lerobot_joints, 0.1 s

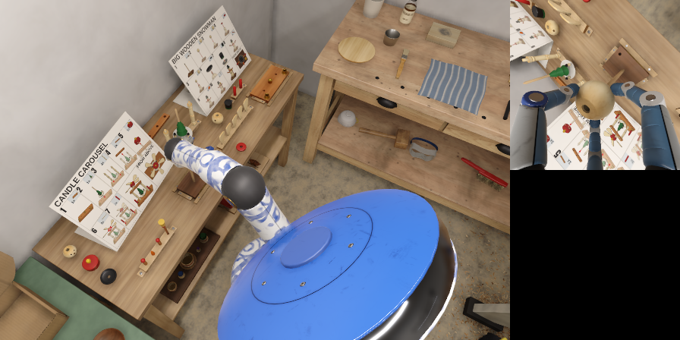R joints -30 21 -23 106 -20 33 -96, 589 21 207, 42 -25 -87, -41 80 -43, 53, tips 0 -35 146, 30 17 146, -30 17 146. Torso joints 538. Base. Camera -103 286 1281, 39 -33 -86, -64 -76 0
{"j1.pos": -30.2, "j2.pos": 20.7, "j3.pos": -23.0, "j4.pos": 106.1, "j5.pos": -19.8, "j6.pos": 33.4, "j7.pos": -95.8, "grip.pos": 38, "thumb_x.pos": 0.0, "thumb_y.pos": -34.5, "thumb_z.pos": 146.0, "index_x.pos": 30.3, "index_y.pos": 16.9, "index_z.pos": 146.1, "middle_x.pos": -30.1, "middle_y.pos": 17.3, "middle_z.pos": 146.0, "t1.pos": 538.2, "forward.pos": 0.0, "left.pos": 0.0, "turn_left.pos": 0.0}

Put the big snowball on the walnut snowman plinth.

{"j1.pos": -30.2, "j2.pos": 22.7, "j3.pos": -23.2, "j4.pos": 107.7, "j5.pos": -20.4, "j6.pos": 30.1, "j7.pos": -94.2, "grip.pos": 27, "thumb_x.pos": 0.0, "thumb_y.pos": -24.6, "thumb_z.pos": 143.4, "index_x.pos": 15.0, "index_y.pos": 8.8, "index_z.pos": 141.4, "middle_x.pos": -15.5, "middle_y.pos": 9.9, "middle_z.pos": 141.7, "t1.pos": 538.2, "forward.pos": 0.0, "left.pos": 0.0, "turn_left.pos": 0.0}
